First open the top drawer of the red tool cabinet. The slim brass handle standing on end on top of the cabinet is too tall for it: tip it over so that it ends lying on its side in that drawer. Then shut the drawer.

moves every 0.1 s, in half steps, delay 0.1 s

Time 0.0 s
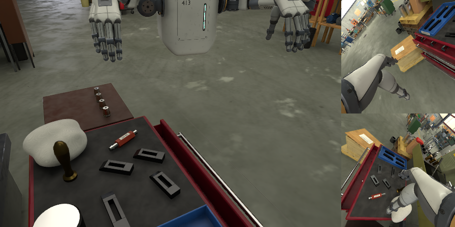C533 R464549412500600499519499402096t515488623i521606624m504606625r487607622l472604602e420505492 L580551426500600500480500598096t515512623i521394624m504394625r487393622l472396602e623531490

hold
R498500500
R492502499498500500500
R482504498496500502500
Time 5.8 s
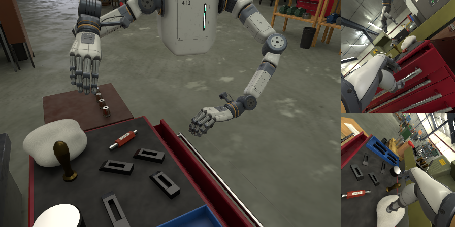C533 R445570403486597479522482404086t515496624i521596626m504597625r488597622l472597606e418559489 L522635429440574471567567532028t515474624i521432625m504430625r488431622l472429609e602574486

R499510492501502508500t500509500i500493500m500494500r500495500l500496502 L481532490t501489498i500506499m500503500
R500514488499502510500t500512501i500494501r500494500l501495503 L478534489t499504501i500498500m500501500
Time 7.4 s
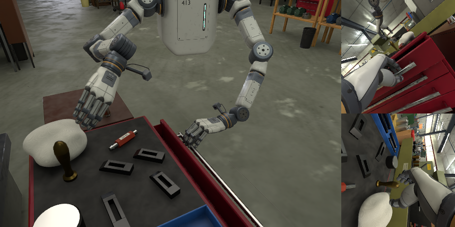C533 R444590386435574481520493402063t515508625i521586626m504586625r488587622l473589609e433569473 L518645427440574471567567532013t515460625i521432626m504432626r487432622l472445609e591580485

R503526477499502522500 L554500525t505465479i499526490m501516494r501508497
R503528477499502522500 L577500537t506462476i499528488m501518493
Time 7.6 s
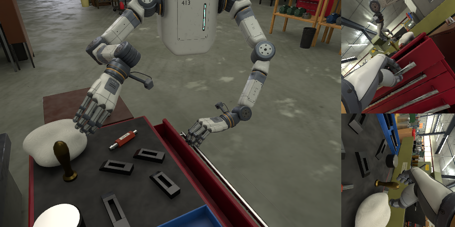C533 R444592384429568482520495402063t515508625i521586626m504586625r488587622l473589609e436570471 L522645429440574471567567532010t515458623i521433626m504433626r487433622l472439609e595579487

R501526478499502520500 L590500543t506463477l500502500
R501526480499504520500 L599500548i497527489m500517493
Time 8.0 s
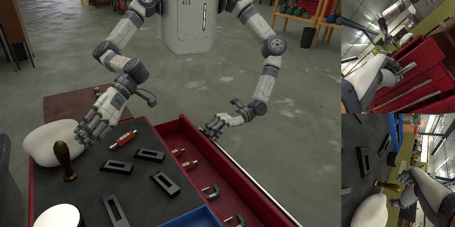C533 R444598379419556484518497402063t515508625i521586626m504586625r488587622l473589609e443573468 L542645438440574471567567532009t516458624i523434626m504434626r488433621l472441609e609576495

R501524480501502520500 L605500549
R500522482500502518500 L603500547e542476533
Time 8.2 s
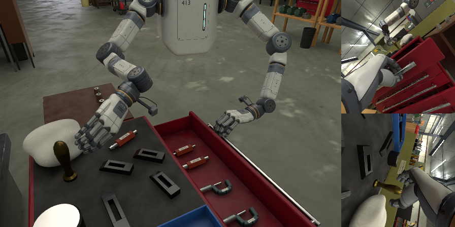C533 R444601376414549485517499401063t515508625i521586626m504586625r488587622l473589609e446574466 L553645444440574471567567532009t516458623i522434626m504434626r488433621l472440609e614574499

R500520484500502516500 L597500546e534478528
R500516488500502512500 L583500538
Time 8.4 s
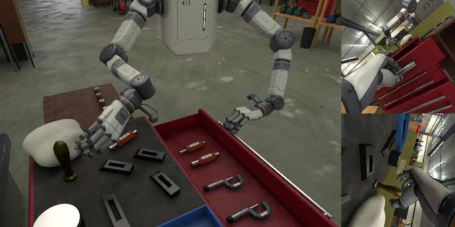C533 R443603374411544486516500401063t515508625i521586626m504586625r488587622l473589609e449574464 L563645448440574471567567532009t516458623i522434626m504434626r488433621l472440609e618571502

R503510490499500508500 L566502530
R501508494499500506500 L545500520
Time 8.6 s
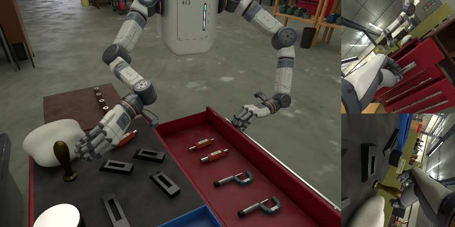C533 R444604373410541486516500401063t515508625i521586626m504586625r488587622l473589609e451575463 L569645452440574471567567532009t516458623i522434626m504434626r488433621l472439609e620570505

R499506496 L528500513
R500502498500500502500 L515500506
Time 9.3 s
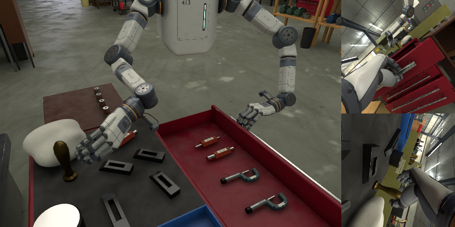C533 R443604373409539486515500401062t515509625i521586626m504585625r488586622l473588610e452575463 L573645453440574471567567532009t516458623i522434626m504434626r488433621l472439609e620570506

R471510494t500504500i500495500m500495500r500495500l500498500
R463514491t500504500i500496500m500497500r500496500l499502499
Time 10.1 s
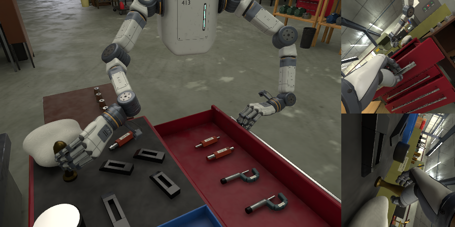C533 R430609370409539486515500401040t515519624i521574625m504574625r488575622l472582609e450573463 L573645453440574471567567532009t516458623i522434626m504434626r488433621l472439609e620570506

R502500500t500504500i500496500m500495500r500495500l500495500
Rt500504500i500495500m500495500r500495500l500495500 Lt505464478l500501500
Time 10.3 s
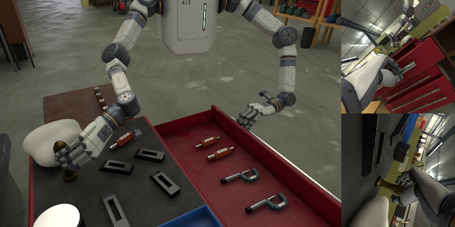C533 R430609369409539486515500401035t515521624i521571625m504571626r488572622l473579609e450573463 L573645453440574471567567532009t516458623i522434626m504434626r488433621l472439609e620570506

Rt500504500i500495500m500495500r500499500l500495500
Rt500504500i500496500m500494500l500495500
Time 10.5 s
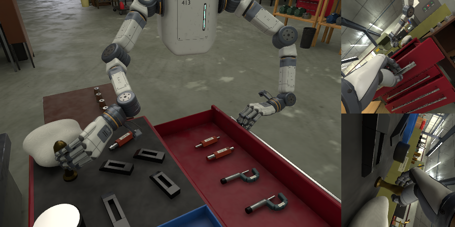C533 R430609369409539486515500401030t515524624i521568625m504568626r488570622l473576609e450573463 L573645453440574471567567532009t516458623i522434626m504434626r488433621l472440609e620570506

Rt500504500i500495500m500499500l500495500
Rt500504500i500495500l500495500
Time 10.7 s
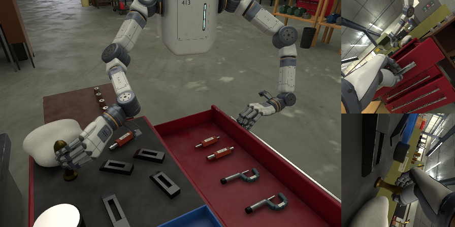C533 R430609369409539486515500401027t515525625i521565625m504567626r488571622l472573609e450573463 L573645453440574471567567532009t516458623i522434626m504434626r488433621l473440609e620570506

Rt500499500i500495500l500495500
R500498500t500508498i500497499m500496498r500498499l500491500
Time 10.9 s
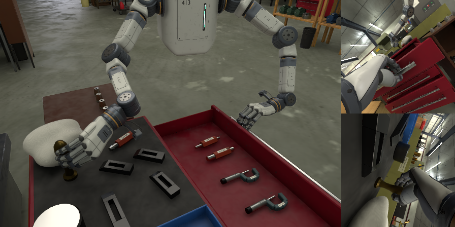C533 R430609369409539486515500401026t515525625i521564626m504568626r488571622l472570609e450573463 L573645453440574471567567532009t516458623i522434626m504434626r488433621l473440609e620570506

R500490500t502525492i500488496m500491497r500496499l500492500
R500478500t504541482i499481492m500488495r500495499
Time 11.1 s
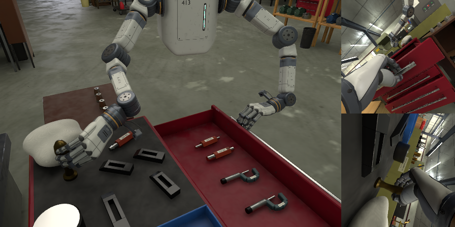C533 R430609370409539486515501401024t516526624i521563625m504567625r488569621l472565609e450573463 L573645453440574471567567532009t516458623i522434626m504434626r488433621l473440609e620570506

R500458498t504544478i499478490m500487495r500495499
R500444498i498476490m501486495r500495499l501497499
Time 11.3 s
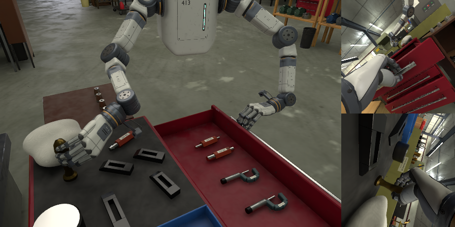C533 R430605369409539486515501401021t519530624i521564625m504566625r488567621l472563609e449573463 L573645453440574471567567532009t516458623i522434626m504434626r488433621l473440609e620570506

R502448500t501541479i499474489m501485494
R502464502t500540479r501495499
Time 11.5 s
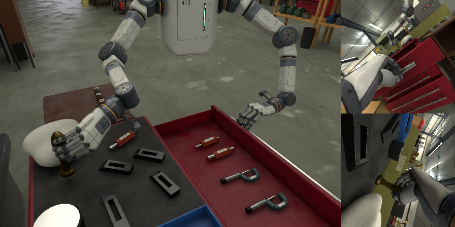C533 R430600369409539486515500401020t519531624i516565625m504565625r487565621l473561609e447571463 L573645453440574471567567532009t516458623i522434626m504434626r488433621l473440609e620570506

R502480500t499539480i504472489m501487495l500499500
R502492500i505472488r500497500
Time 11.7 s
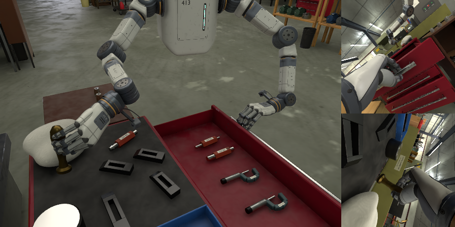C533 R430598369409539486515500401019t520530624i516564625m504565625r488563620l473560608e447571463 L573645453440574471567567532009t516458623i522434626m504434626r488433621l473440609e620570506

hold
Rt497540480r500496499
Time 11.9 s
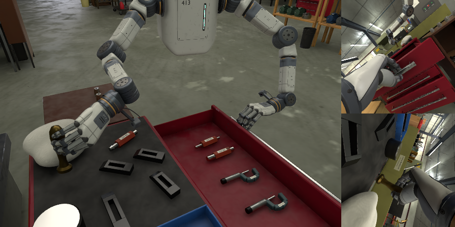C533 R430598369409539486515500401020t520530624i518564625m504565625r488563621l473560609e447571463 L573645453440574471567567532009t516458623i522434626m504434626r488433621l473440609e620570506

hold
Lt505465478i498528488m501517492l500499500
hold
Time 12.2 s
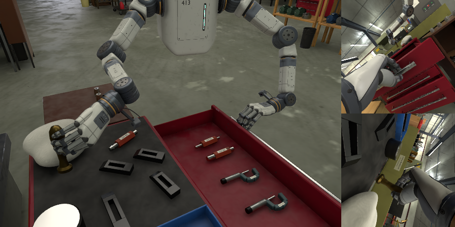C533 R430598369409539486515500401020t520530624i518564625m504565625r488563621l473560609e447571463 L573645453440574471567567532009t516458623i522434626m504434626r488433621l473440609e620570506

Rt496540479i502473488r500496499l500499500
R502494502
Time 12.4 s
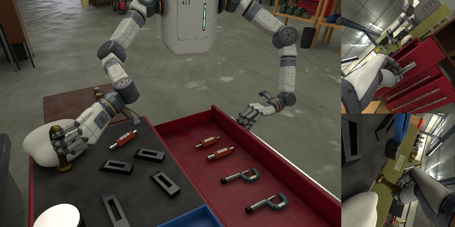C533 R430598369409539486515500401020t520530624i518564625m504565625r488563621l473560609e447571463 L573645453440574471567567532009t517459623i526435626m505435625r488434621l473440609e620570506

hold
Rt495541479i498476490r500494498l500499500
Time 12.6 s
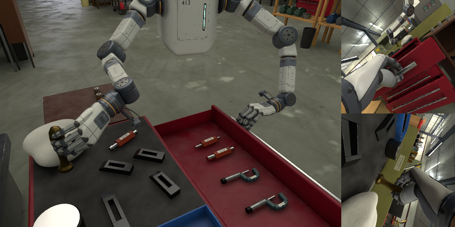C533 R430598369409539486515500401020t519529624i523563625m505565625r488564621l473560609e447571463 L573645453440574471567567532009t517459623i526436625m506435625r488434621l473439609e620570506

Lr500505499l500501500
R504496501498500498500
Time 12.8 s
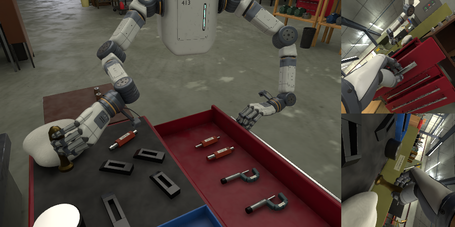C533 R430598369409539486515500401019t518529624i524561625m505565626r488564621l473560609e447571463 L573645453440574471567567533009t517459623i527436625m506435625r488434621l473439609e621570506

R511494505497502494500i495480492l501498499
R520494512496504486500
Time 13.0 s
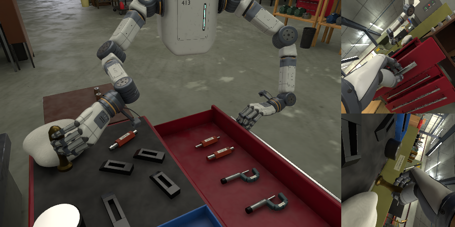C533 R431598369410540486515499401019t518529624i525561625m505565626r488565621l473560609e446571463 L573645453440574471567567533009t517459623i527436625m506435625r488434621l473440609e621570506

R531492518493506477500
R537492523490508469500t497540480i500477490r501493498l502499500e489502509 Li493528487r500506498l500499500
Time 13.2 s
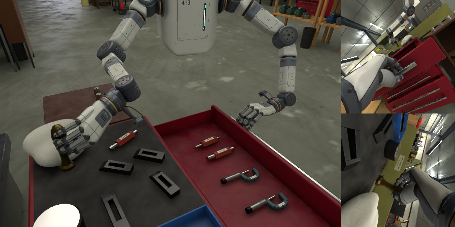C533 R433598371412546487513497401019t517530624i520562625m504565626r487564621l472560609e446572464 L573645453440574471567567533009t517459623i527436625m506435625r488434621l473440609e621570506

R543492525490508465500
R546492526490510465500 L502502504
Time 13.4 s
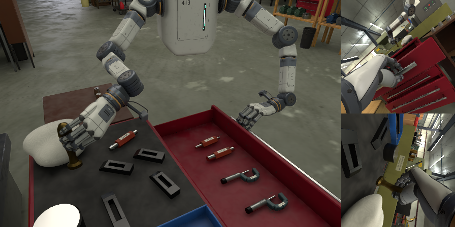C533 R438598374419557487510491401018t517529624i524560625m504565626r487565621l472560609e445572465 L573645453440574471567567533009t517459623i525435625m506435625r488434621l473440609e620570506

R546492528490510465500t497541479i494484493r501492497l502498499
R548492528490512465500i492487495 Lt505464479l500501500
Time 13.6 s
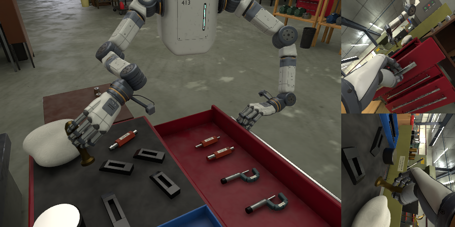C533 R443598376426567488505487401017t516529624i528557624m505565626r488565622l473561609e444573467 L573645453440574471567567532009t517459623i524435625m505435625r488434621l473439609e620570506

R548494528490512465500
R550496528490512467500i496483492l503499500
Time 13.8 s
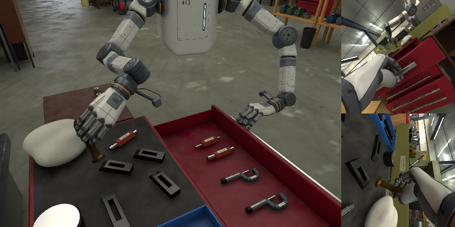C533 R448598380436576488498482402018t515529624i522559625m504565626r488564621l472561609e445575468 L573645453440574471567567532009t517459623i524435625m505435625r488434621l473440609e620570506

R550498530490514467500
R552498532490514467500t500543478i499478491m500484494
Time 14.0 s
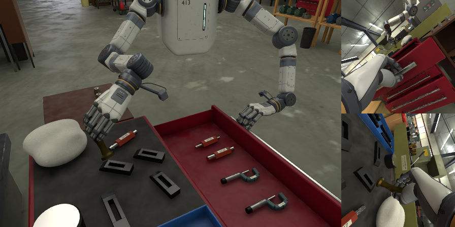C533 R454598383446583487491479403018t514530624i520559624m504565626r488564621l473561609e446577469 L573645453440574471567567532009t517459623i524435625m505435625r488434621l473440609e620570506

R553498534488514467500
R557500533488516467500
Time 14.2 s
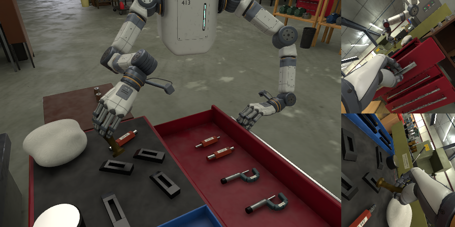C533 R460598386456589486483477404017t514529624i520559625m503564626r488564621l473562609e448580471 L573645453440574471567567532009t517459623i524435625m505435625r488434621l473440609e620570506

R557504535490518469500e520524512
R563506536490518469500
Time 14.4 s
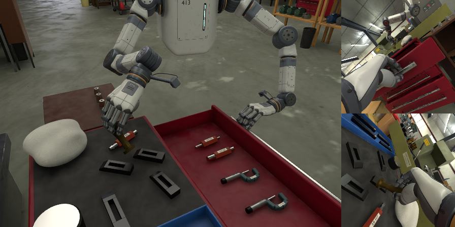C533 R467599390467593484474475407017t513529624i521558625m503564626r488564621l473562609e450583473 L573645453440574471567567532009t517459623i524435625m505435625r488434621l473440609e620570506

R563506538490518469500
R568508540490522471500
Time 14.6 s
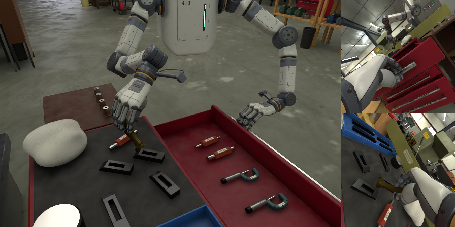C533 R474601394477596483465475410017t513529624i521558625m503564626r488564621l473562609e453586475 L573645453440574471567567532009t517459623i524435625m505435625r488434621l473440609e621570506

R570512542491524473500
R574514545491526475500
